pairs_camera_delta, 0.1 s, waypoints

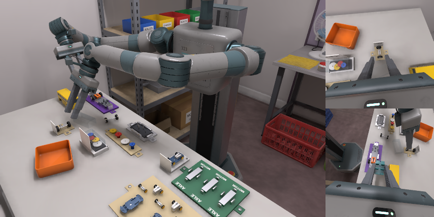R -376 -138 1156, 39 92 6, -73 35 -58, 33. L -365 17 988, -43 89 19, -68 -45 58, 43. Base. Camera 589, 0 -86 -52

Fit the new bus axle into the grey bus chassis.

R: position x=+0 y=+0 z=+0 rotation rx=-0.7 ry=+0.4 rz=+0.1 grip=-7 | L: position x=-8 y=+25 z=+10 grip=-8 | base forward=+0 left=-1 turn_left=+0.0
